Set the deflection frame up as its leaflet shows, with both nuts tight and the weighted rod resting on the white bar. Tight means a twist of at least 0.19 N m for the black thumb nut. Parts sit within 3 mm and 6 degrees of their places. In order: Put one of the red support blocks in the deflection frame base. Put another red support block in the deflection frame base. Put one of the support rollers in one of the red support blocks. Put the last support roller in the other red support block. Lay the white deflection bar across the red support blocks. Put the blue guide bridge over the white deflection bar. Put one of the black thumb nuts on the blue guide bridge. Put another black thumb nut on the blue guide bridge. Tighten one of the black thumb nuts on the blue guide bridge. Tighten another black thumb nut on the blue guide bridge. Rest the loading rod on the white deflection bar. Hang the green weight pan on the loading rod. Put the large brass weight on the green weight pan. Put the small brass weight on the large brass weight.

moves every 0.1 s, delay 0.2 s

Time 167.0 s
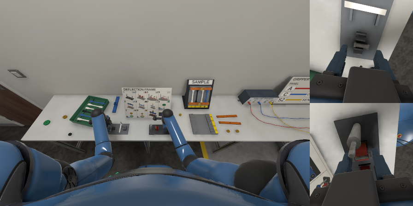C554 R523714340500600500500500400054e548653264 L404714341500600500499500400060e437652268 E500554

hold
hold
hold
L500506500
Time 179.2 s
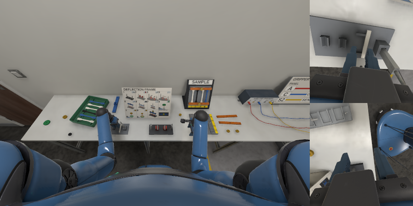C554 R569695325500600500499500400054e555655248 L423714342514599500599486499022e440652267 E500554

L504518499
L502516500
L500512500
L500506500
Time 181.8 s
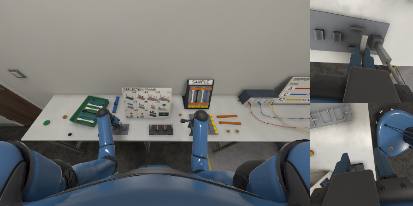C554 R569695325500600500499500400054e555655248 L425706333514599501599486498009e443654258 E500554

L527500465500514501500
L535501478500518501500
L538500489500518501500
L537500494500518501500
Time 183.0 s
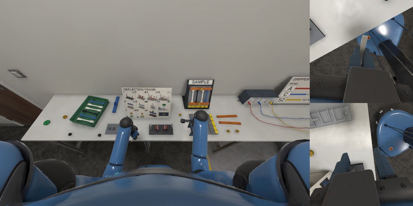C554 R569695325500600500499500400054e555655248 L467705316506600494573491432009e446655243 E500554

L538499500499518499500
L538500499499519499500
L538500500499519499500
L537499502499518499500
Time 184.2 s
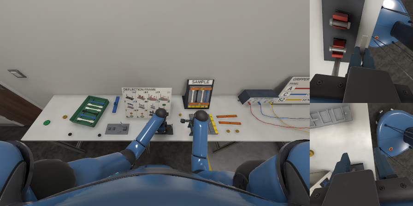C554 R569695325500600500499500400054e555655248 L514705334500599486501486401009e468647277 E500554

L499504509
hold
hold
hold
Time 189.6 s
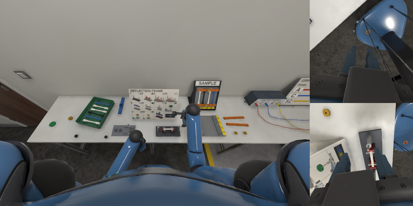C554 R554683338500599516499516401054e557655254 L475705296500600496566497425024e440653228 E500554

B514556501
B515560501
B517562500
B517565500
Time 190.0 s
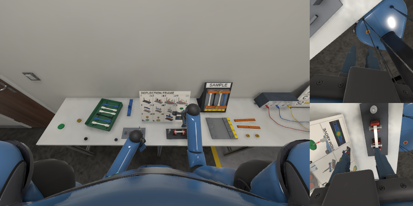C554 R554683338500599516499516401054e558655254 L475705297500600496566497425024e441653228 E500554

B517567501
L500500500 B518567501
B518567501
B517568501
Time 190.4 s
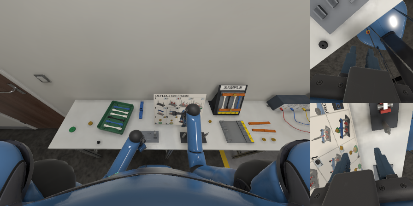C554 R554682338500599516499516401054e555655254 L475705296500600496566497425024e438653229 E500554

B517567500
B517564500
B516562501
B515559501
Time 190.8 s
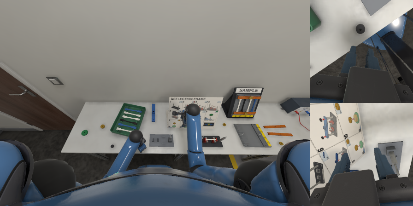C554 R554682338500599516499516401054e559655253 L475705296500600496566497425024e442653228 E500554

B514554500
B513550500
B512546501
B511540501
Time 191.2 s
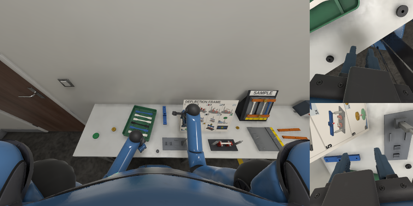C554 R554682338500599516499516401054e558655254 L475705296500600496566497425024e441653228 E500554

B509534500
B507528500
B506522500
B504515500
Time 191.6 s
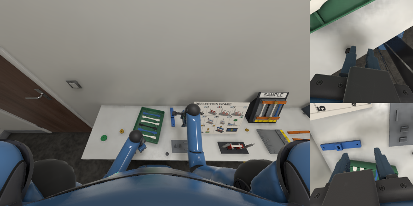C554 R555682337500599516499516401054e556655254 L476705296500600496566497425024e439653228 E500554

B502508500
hold
hold
R500506509499500500494
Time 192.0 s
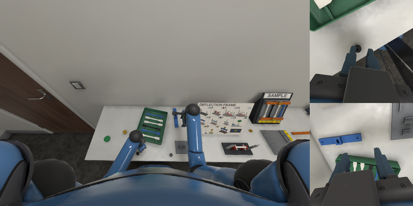C554 R554682338500599516499516401054e555655254 L475705296500600496566497425024e438653229 E500554

R497512520497500500500
R495518531495500500500
R494524539495500500500
R494528543495501500500
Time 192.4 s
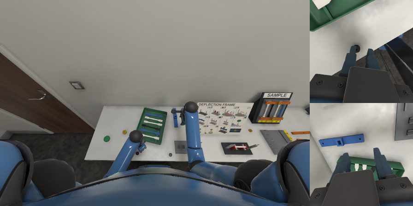C554 R553689348500599510499510401048e554653263 L475705297500600496566497425024e438653229 E500554

R496529542495501500500
R497529538495500500500
R497528531496500500500
R498524520498500500500
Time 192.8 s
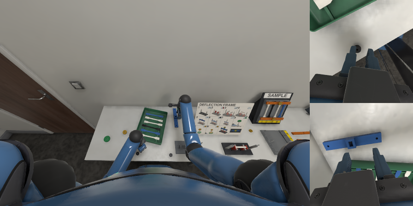C554 R551702366500600501498501400048e553647283 L475705296500600496566497425024e438653228 E500554

R499519509
R499511503
hold
hold
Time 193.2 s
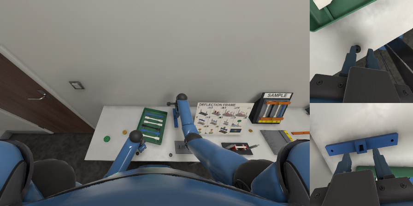C554 R551709370500600500498500400048e553643290 L475705296500600496566497425024e438653228 E500554

hold
R500508500
R500516500
R500520500
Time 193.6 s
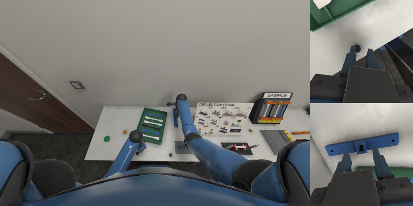C554 R551712370500600500498500400048e553643290 L475705296500600496566497425024e438653229 E500554

R500520500500500501500
R500517500
R500512500500500500500
R500506500
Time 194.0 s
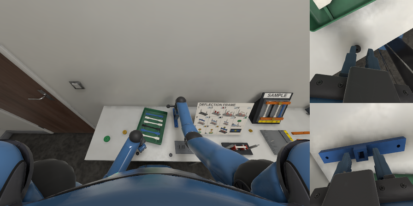C554 R551720370499600500498500400048e553642292 L475705296500600496566497425024e438653229 E500554

hold
hold
R500499500500500500460
R500500500500500500460
R500500500500500500460
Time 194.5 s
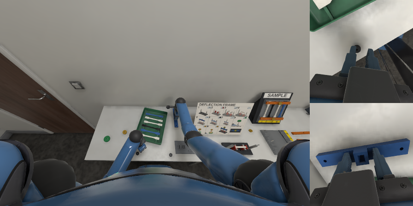C554 R551721370500600500498500400048e553642293 L475705296500600496566497425024e438653229 E500554

R500499500500500500460
R500499500500500500469
hold
hold
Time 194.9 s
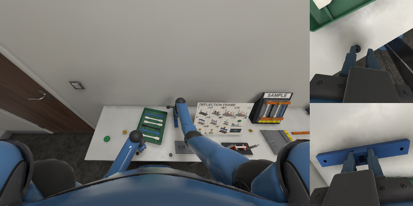C554 R551721370500600500498500400027e553642293 L475705296500600496566497425024e438653229 E500554

R500495500
R500490500
R500488499
R500487499
R500491499
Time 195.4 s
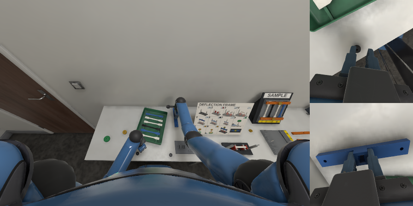C554 R551719370500600500498500400027e553642291 L475705296500600496566497425024e438653228 E500554

hold
hold
hold
hold
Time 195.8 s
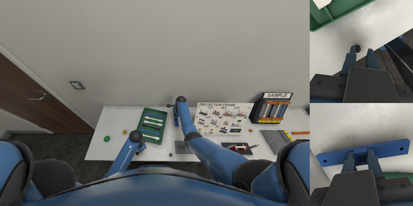C554 R551716369500600500498500400027e553643291 L475705296500600496566497425024e438653229 E500554

hold
hold
R499498500
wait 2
R500499500
hold
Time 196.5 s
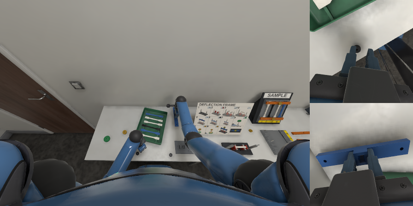C554 R550716370500600500498500400027e553643291 L475705296500600496566497425024e438653228 E500554

R500493500 L498501498500498500522
R501483499 L495503496501495500500
R502471496500499500500 L492506494501491500500
R504462493500497500500 L489509492502488500500
R509458487500495500500 L487510491502487501500
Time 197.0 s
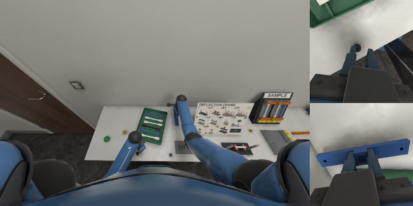C554 R551709369500600500499500400027e553644289 L473706295500600497572497431024e437652226 E500554

R514457480500493500500 L487511491502486501500
R519462475502490500500 L490512493502489500500
R523470472507488499500 L494513495501494500500
R526479469510487498500 L497510498500497500500
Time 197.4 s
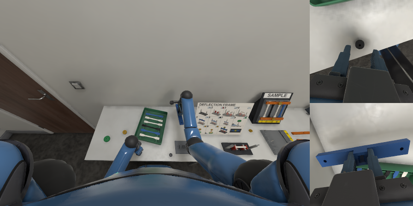C554 R558689360499600504513504401027e556647282 L468712291500600500585500447046e435650219 E500554

R527485466509486497500 L499505499
R528491465507486496500
R529495464505486495500
R531498463503485494500
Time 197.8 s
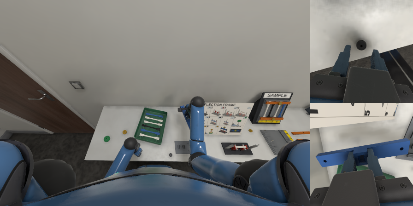C554 R568684347501599516531515406027e557653263 L467715291500600499585500448046e435650219 E500554

R533499463501484493500
R536500463499484493500
R539500465498484493500
R542500468497484493500
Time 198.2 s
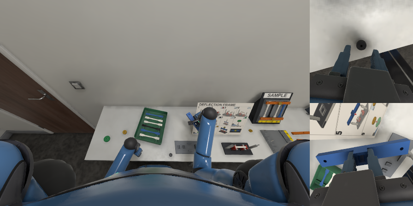C554 R583683331506598520554513417027e556655248 L467715291500600499585500448046e435650219 E500554

R544500471497484493500
R545500474496483493500
R547499477496483493500
R549499480496484494500
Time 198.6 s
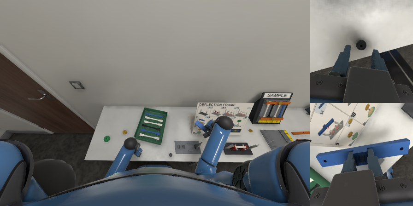C554 R604683316511598517576503436027e555655245 L467715291500600499585500448046e435650219 E500554

R550500482495484494500
R550500486494484496500
R548500489493485499500
R548499491493485499500
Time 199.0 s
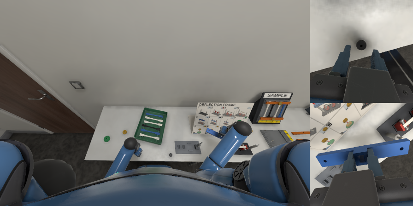C554 R623684309513598514589495454027e561655251 L467715291500600499585500448046e435650219 E500554

R550499492495484498500
R550499492496485499500
R548498492495485501500
R543498492494486503500
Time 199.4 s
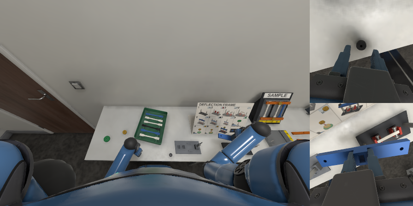C554 R648684305511599508597491479027e575652258 L467715291500600499585500448046e435650218 E500554

R537499493494488505500
R529501495495491506500
R519504497497494505500
R509504498498496503500
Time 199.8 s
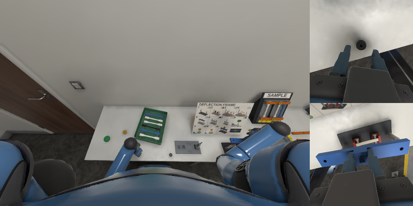C554 R662685302501600501600499497027e591645265 L467715291500600499585500448046e435650218 E500554

hold
hold
hold
R500499500
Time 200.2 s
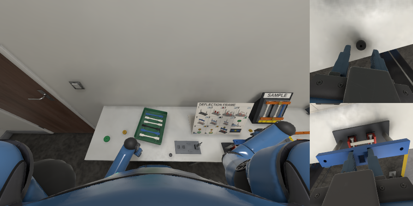C554 R664686302500600500600500499027e595643266 L467715291500600499585500448046e435650219 E500554

hold
hold
R501499500
hold
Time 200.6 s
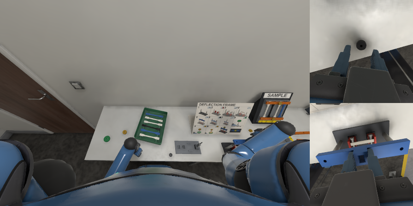C554 R664686302500600500600500499027e595643266 L467715291500600499585500448046e435650218 E500554

hold
hold
R500500499
R500501498
R499502497
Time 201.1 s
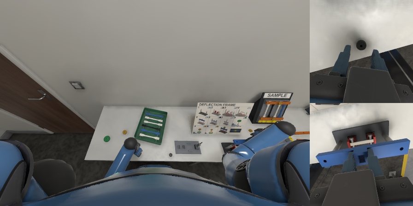C554 R664686302500600500600500499027e595643266 L467715291500600499585500448046e435650218 E500554

R499502496
R500502496
R500502496
R499502497
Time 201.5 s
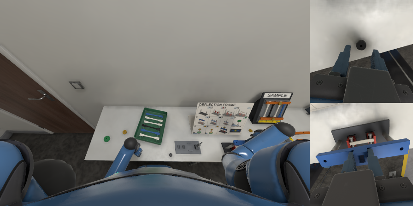C554 R664688300500600500600500499027e594644265 L467715291500600499585500448046e435650219 E500554

R499502497
R500502497
R500502499
R499501500
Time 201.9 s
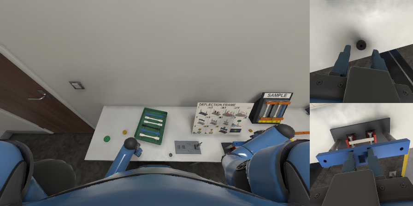C554 R664689299500600500600500499027e594644264 L467715291500600499585500448046e435650218 E500554

R499501500
R500502500
R500503500
R500503500
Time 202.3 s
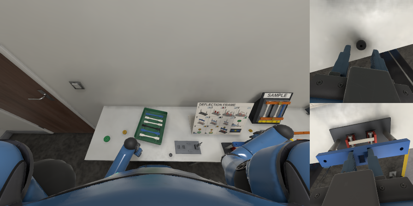C554 R664691299500600500600500499027e593644264 L467715291500600499585500448046e435650218 E500554

R500503500
R500503500
R500504500
R500504499
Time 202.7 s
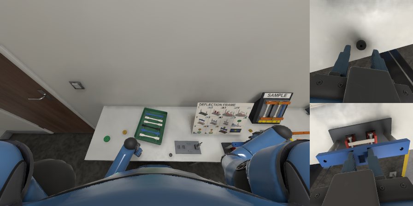C554 R664693299500600500600500499027e593644264 L467715291500600499585500448046e435650219 E500554

R500503499
R500503500
R500503500
R500503500
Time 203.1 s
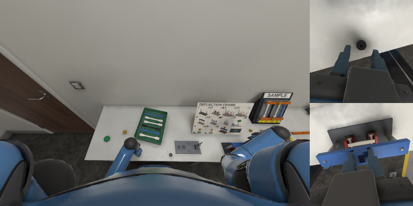C554 R664695299499600500600501499027e593645264 L467715291500600499585500448046e435650219 E500554

R500504500
R500504500500500499515
R500500500500500500500
hold
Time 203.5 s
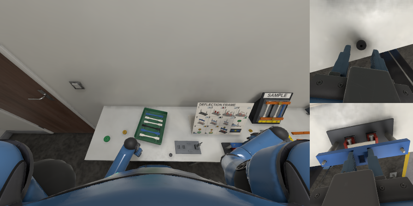C554 R664696299500600500600500499027e593645264 L467715291500600499585500448046e435650219 E500554

hold
hold
hold
hold
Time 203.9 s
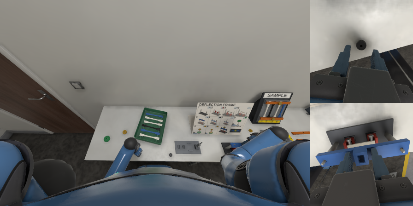C554 R664696299500600500600500499042e593645264 L467715291500600499585500448046e435650218 E500554

L500501500
L500506500
L500512500
L500516500
L500517500
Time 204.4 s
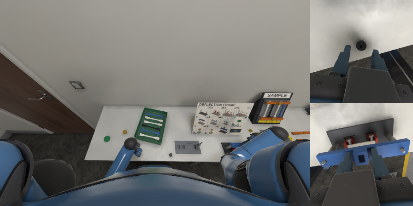C554 R664696299500600500600500499042e593645264 L467717291500600499585500448046e435650219 E500554

L500514500
L500509500
L500504500
hold
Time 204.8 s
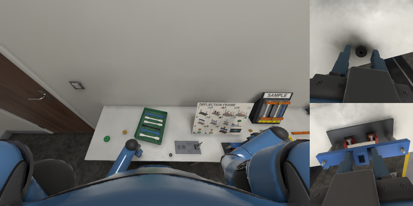C554 R664696299500600500600500499042e593645264 L467723291500600499585500448046e435651220 E500554

hold
L500500500500500500460
L500500500500500500460
L500500500501500500460
L500499500501500500460
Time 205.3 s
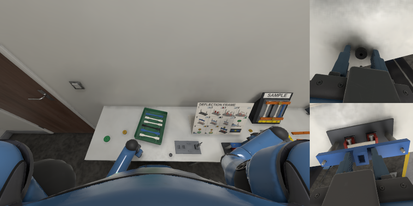C554 R664696299500600500600500499042e593645264 L467724291500600500585500448035e435651220 E500554

L500499500500500500473
hold
L500498500
L500494500
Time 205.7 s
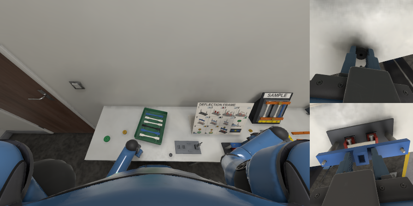C554 R664696299500600500600500499042e593645264 L467724291500600500585500448024e435651220 E500554

L500490500
L499488499
L499490499
L500496500
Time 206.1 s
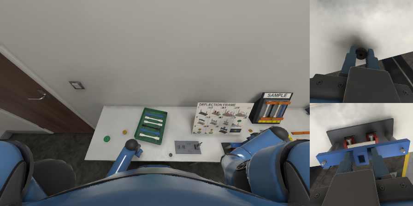C554 R664696299500600500600500499042e593645264 L467719291500600500585500448024e435650219 E500554

hold
hold
hold
R500488500
R497478500500500500503
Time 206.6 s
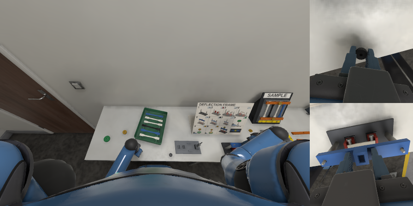C554 R664696299500600500600500499042e593645264 L467719291500600500585500448024e435650219 E500554

R481482505
R463492511
R453497515501500499500
R450499516502500498500
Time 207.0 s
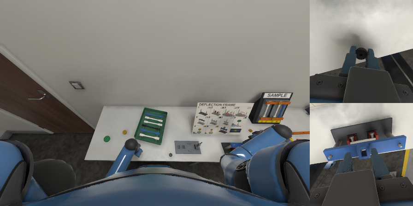C554 R658690301500600500600500499042e587647263 L467719291500600500585500448024e434650219 E500554

R450500516504500496500
R451500517506500494500
R450500516
R449500513502500500500
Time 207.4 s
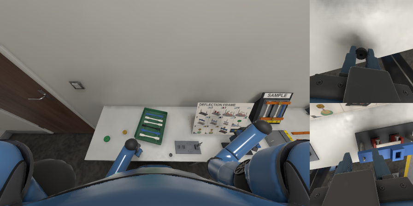C554 R634689309507600506600493499045e570653257 L467719291500600500585500448024e435650219 E500554

R448501511
R448501508501500502500
R448500504502500502500
R447500501502500502500
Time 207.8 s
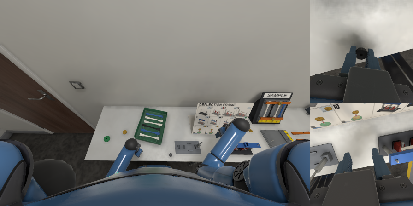C554 R614689314507599507600493499045e559655250 L467719291500600500585500448024e435650219 E500554

R446500497501500503500
R447500493
R448501489501500502500
R449501486501500503500
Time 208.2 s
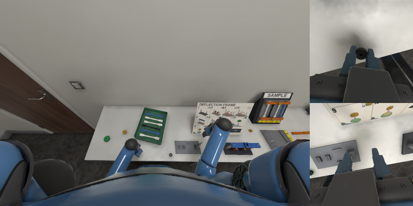C554 R587689313505599509600495498045e552655239 L467719291500600500585500448024e435650219 E500554

R450500483
R450501479500500503500
R451502476499500503500
R453504475497500503500
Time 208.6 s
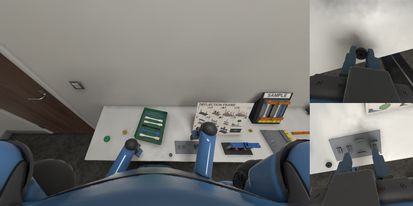C554 R565689305502599510600498498045e551653224 L467719291500600500585500448024e435650219 E500554

R454509475493500502500
R455515475491500501500
R459524478494500501500
R464532482
